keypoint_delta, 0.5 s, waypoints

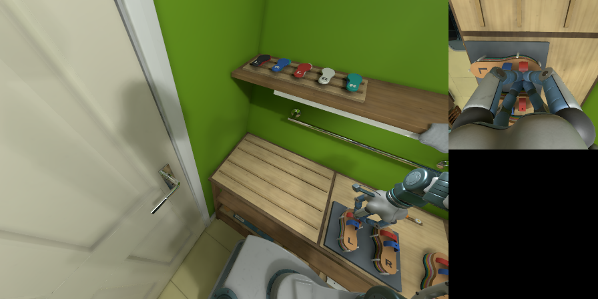R 546 626 180, 0 100 0, 98 0 20, 6, tips 0 -14 157, 13 0 158, 0 11 158, -13 0 158. Base. Camera 1496, 0 77 64, 100 0 0

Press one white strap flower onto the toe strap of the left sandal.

R500516500505500501495500499t500507500i492500498m500493498r508500498 B500500500
